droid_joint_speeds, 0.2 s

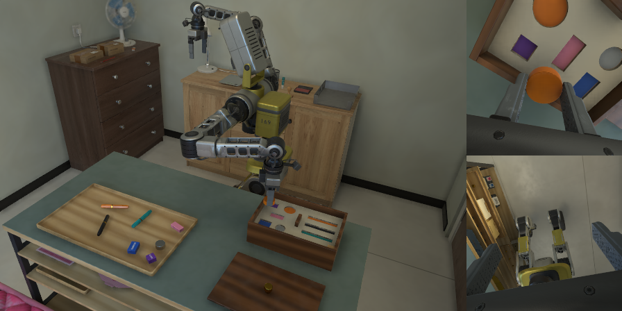R joints 156 15 -126 72 -29 103 -137, 390 -103 1246, 0 0 -100, 0 -100 0, 110. L joints 132 87 40 108 86 98 7, -239 461 952, 1 0 -100, -40 92 0, 40. Torso joints 357. Base. Camera -554 1466 1747, 36 -78 -51, -90 -44 4

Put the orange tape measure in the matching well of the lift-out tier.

[0.00, 0.00, 0.00, 0.00, 0.00, 0.00, 0.00, 0.00, -0.26, 1.02, -0.10, -0.37, 0.60, 0.56, -0.30, 0.72, 0.000, 0.000, 0.000, 0.00]
